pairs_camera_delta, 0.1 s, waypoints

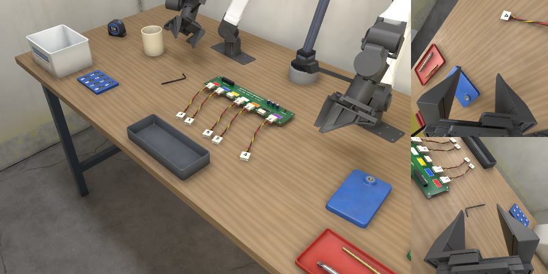R -68 -334 1366, -24 92 -32, -80 -37 -47, 70. L 282 -29 968, -42 88 24, 12 -21 97, 75. Camera 723, -3 -78 -63

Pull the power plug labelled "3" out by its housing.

R: position x=+3 y=+3 z=-4 rotation rx=+1.9 ry=-3.5 rz=-1.2 grip=-2
